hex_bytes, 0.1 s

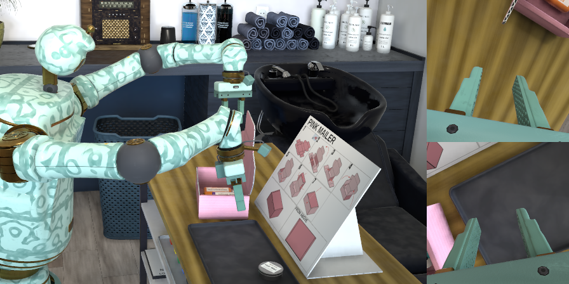R 93 639 1435, 22 98 0, 3 0 -100, 45. L 83 552 1867, 4 99 -13, -94 -1 -33, 38. Base. Camera 741, 1 32 95, 100 -4 0

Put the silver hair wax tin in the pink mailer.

83194882B7EE8138283B0800800800800800800A72800800800
